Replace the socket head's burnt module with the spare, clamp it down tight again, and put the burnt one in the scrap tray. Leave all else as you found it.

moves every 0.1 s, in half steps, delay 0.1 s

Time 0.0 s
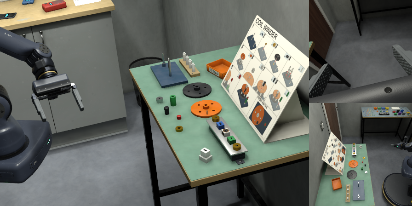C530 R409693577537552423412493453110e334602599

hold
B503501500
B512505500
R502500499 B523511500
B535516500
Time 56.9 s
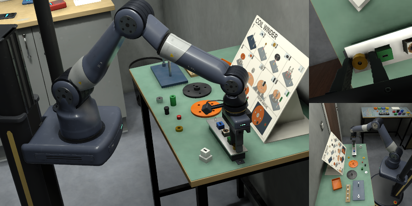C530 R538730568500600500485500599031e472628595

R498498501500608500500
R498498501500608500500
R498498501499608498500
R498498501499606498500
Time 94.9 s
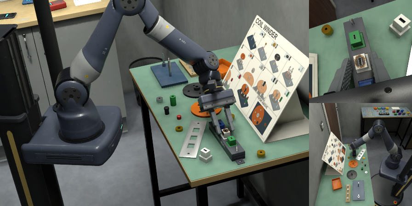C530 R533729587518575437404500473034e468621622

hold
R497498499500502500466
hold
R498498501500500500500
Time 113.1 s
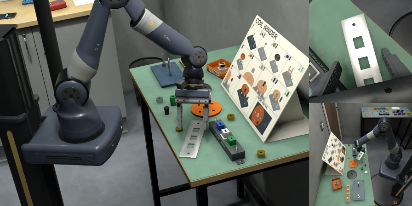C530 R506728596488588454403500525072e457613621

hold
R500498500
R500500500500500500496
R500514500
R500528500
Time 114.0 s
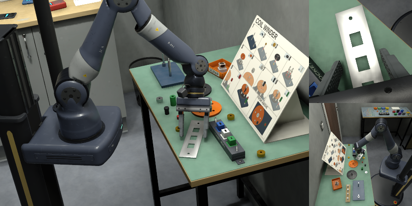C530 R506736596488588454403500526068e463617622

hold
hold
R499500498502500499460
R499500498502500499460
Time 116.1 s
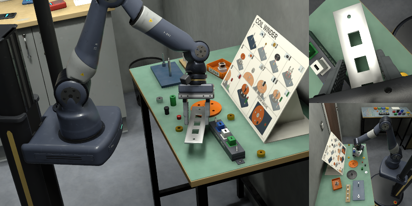C530 R511723594492588454401500516055e455612621

R558486479500466500500
R559490476499466498500
R556494478499466498500
R554498478500468500500
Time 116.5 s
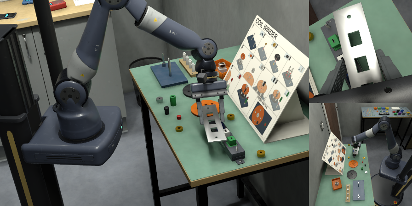C530 R524720590504588453400500492055e458613619

R545504483500474500500
R531510490499482498500
R517514494499490498500
R505516497
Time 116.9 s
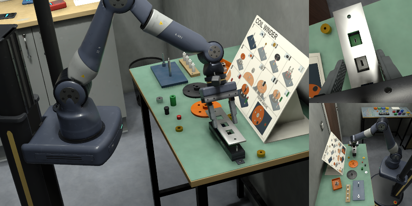C530 R533722587512588454403500475055e461616617

R499512498
hold
hold
hold
hold
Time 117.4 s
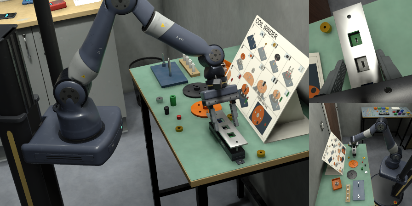C530 R533724586512588454403500474055e463617617

hold
R497498499
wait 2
R497498499
hold
R496502502
R496506502
R497508499500498500500
R499508498
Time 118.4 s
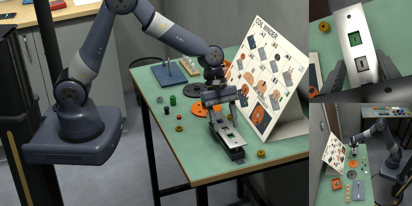C530 R533725587512588454403500474055e463617617

R499508498
R498508501
R497498499
hold
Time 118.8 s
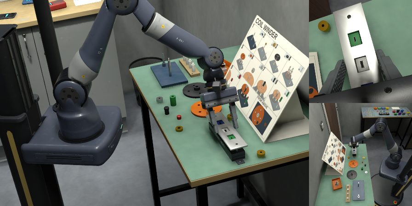C530 R533726587513588454404501474055e464617617

hold
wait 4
R500498500
hold
hold
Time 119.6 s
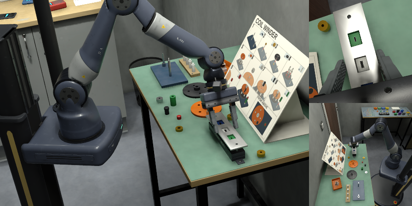C530 R533726587512588455404500474055e464618617

R499498498
R496500497
hold
R496498500
R496498500
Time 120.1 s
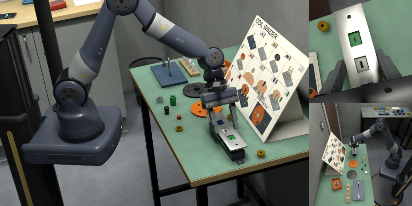C530 R533726586512588455404500474055e464618617

R496498502
R499498503
hold
R500498500
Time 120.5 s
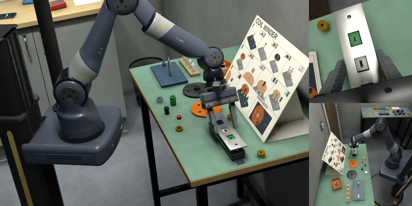C530 R533726587512588455404500474055e464617617

R502498499
hold
R499500498
R496502497
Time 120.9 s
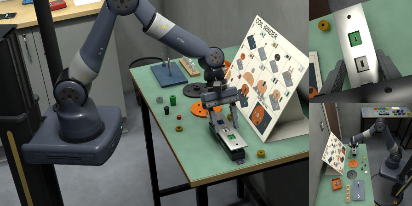C530 R533726587512588455404500474055e464618617

R495504498
R497506499
R497508499
R497508499
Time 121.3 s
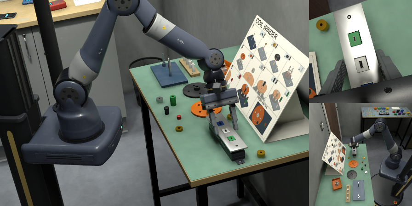C530 R533728587512588455404500474055e465618617

R497508499
R498508501
R498508501
R500508500
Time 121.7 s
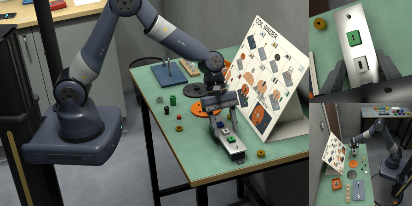C530 R533730587512588455404500474055e466619617

R499508498
R497506499
hold
R497506499
R497498499
hold
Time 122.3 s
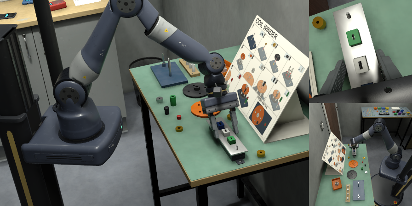C530 R533731587512588454404500474055e467620617

hold
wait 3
R497498499500500500513
hold
hold
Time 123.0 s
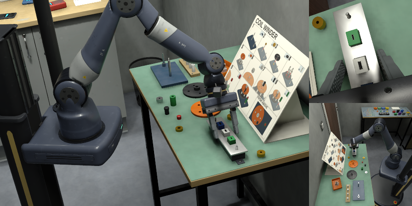C530 R533731586512588454404500474063e467620617

hold
R498492501
R498476501
R501458497
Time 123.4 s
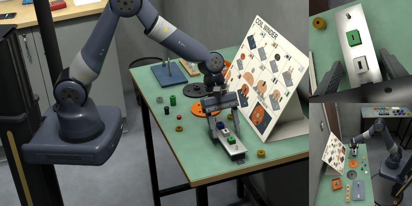C530 R533730587512588454404500474068e466619617

R508444489504502500500
R519442480512504501474
R534456468521504503500
R546474458529504506500
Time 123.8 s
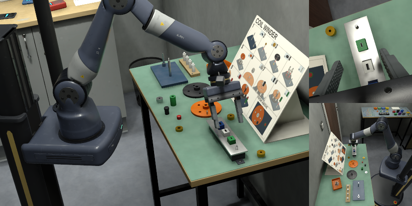C530 R536719584511591459403501475063e462616615

R556490451535506508500
R558502450535506508500
R558512450534506506500
R550526456529506506500
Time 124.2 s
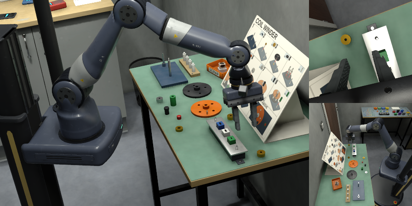C530 R549717574504599484402501480042e470624605

R541542465525506506500
R528552475517504503500
R514546487507502501500
R503530496502500499500
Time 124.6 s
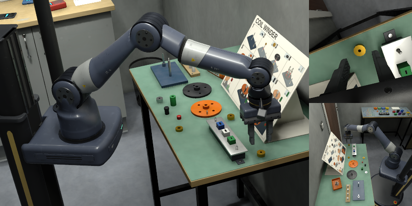C530 R557727567500600500401500483042e481639595

hold
R497502499
hold
hold
R498512501500500500492
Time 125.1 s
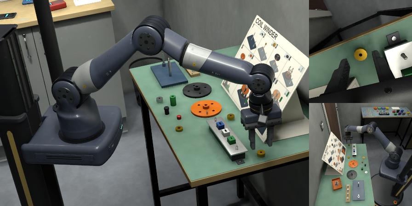C530 R557730567500600500401500483042e483642594

R497526504
R497532504
R498530501
R497524499
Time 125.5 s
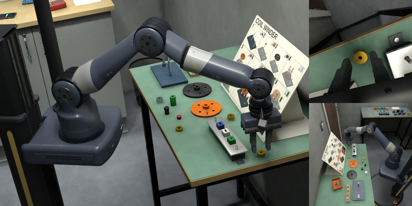C530 R557733567500600500401500483034e484643594

R497514499
hold
hold
R498498501500500500466
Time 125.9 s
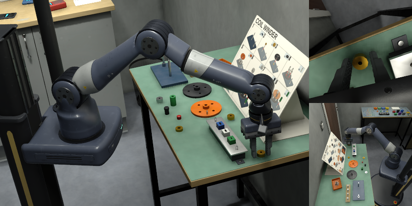C530 R557738567500600500401500483034e485645594

hold
hold
hold
hold
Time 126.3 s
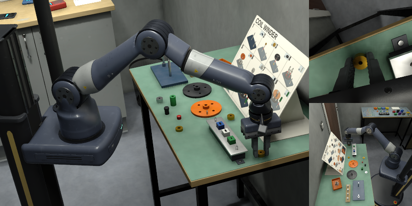C530 R557738567500600500401500483023e485645594

hold
R500482500
R498462501
R496446500500498500500
R493442499500496500500
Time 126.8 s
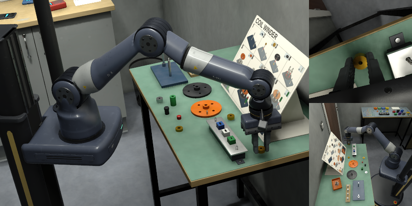C530 R557734567500600500401500483023e484643594

R488452499500488500500
R480466501500478500500
R474478501500472500500
R470482501500466500500
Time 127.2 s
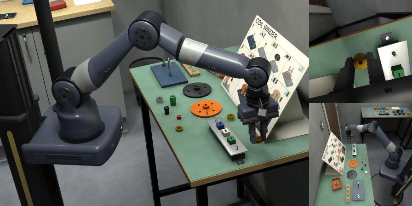C530 R555725567500600500403500474023e480638595

R467488500500464500500
R467492500500464500500
R467494500501464502500
R470494501500464500500
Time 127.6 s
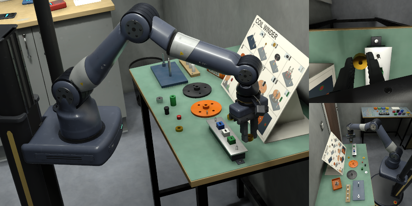C530 R547722567500600500415500447023e475632596

R470498501500464500500
R469500500500466500500
R471504499500470500500
R476506501500474500500
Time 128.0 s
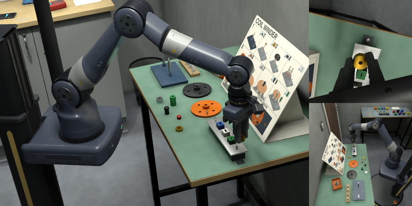C530 R541722567500600500432500427023e471628596

R483510502500482500500
R491512500500492500500
R496508500
R498502501
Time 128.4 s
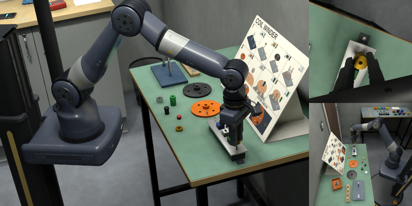C530 R538725567500600500440500420023e470626596

R498498501500500500500
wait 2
R498500501
hold
R498504501500498500500
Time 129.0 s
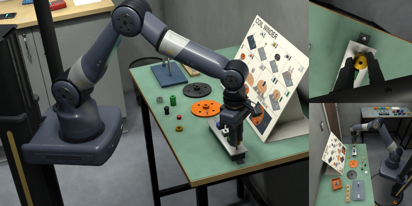C530 R538725568500600500440500420023e470626596

R498508501
R498510501
R497510499
R497510499
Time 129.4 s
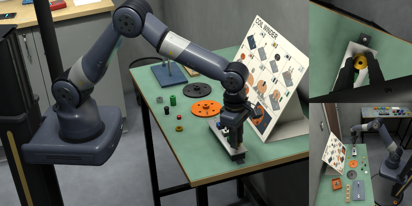C530 R538727568500600500441500419023e471627596

R498508501
R498508501
R498508501
R497506499
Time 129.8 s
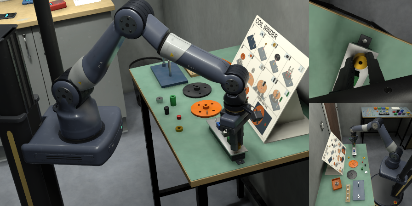C530 R539729568500600500441500419023e471628595

hold
R498498501
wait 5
R497500499500516500500
R497500499500538500500
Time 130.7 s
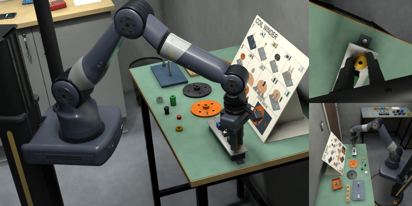C530 R539729568500600500441500419023e471628595

R497500499499566498500
R497500499499590498500
R497500499500602500500
R497500499500606500500
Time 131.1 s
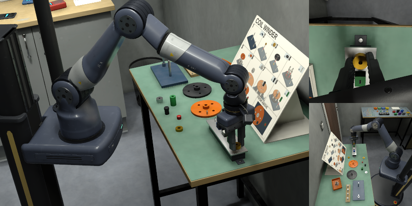C530 R539729568500600500411500454023e471628595

R497500499500604500500
R497500499500604500500
R497500499499604498500
R497500499499606498500
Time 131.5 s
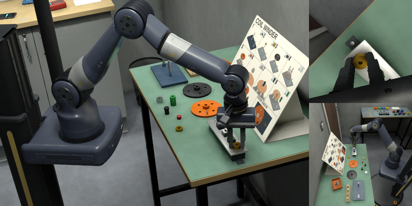C530 R539729568500600500404500529023e471628595

R497500499500606500500
R497500499499608498500
R497500499499604498500
R497500499500606500500
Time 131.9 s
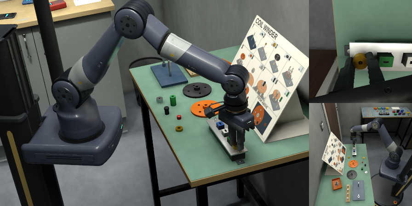C530 R539729568500600500454500589023e471628595

R497500499500606500500
R497500499499604498500
R497500499499604498500
R497500499500604500500
